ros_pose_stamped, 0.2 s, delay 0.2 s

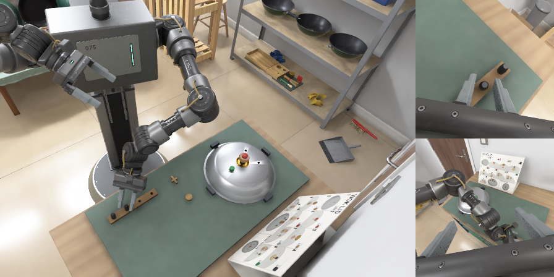R 400 -66 1321, 46 69 -56, 85 -53 4, 110. L 560 -90 896, 54 -38 -75, -58 -82 0, 33. Base. Camera 1082 -99 1904, -55 33 -77, 40 91 10
right_pose: {position: {x: 0.3997, y: -0.0658, z: 1.3209}, orientation: {x: -0.767, y: -0.437, z: -0.421, w: 0.211}}
right_gripper: {position: 0.1100}
left_pose: {position: {x: 0.5598, y: -0.0898, z: 0.8960}, orientation: {x: 0.892, y: -0.284, z: 0.335, w: 0.108}}
left_gripper: {position: 0.0328}
base: {forward: 0.0000, left: 0.0000, turn_left: 0.000}

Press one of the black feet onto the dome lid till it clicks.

right_pose: {position: {x: 0.3995, y: -0.0659, z: 1.3210}, orientation: {x: -0.766, y: -0.437, z: -0.421, w: 0.211}}
left_pose: {position: {x: 0.5600, y: -0.0899, z: 0.8858}, orientation: {x: 0.892, y: -0.284, z: 0.336, w: 0.108}}
